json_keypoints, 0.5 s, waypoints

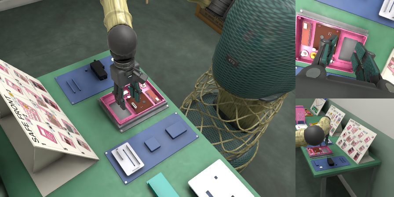R 678 -68 79, 0 16 -99, 100 -3 -1, 47. Camera 1017 394 799, -43 -46 -78, -79 60 8
{"arm": {"points": [677.9, -87.4, 197.7, 644.4, -67.1, 79.4, 711.2, -68.9, 79.1]}}

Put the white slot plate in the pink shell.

{"arm": {"points": [780.9, 70.2, 190.0, 745.4, 71.2, 69.8, 817.5, 69.3, 70.1]}}
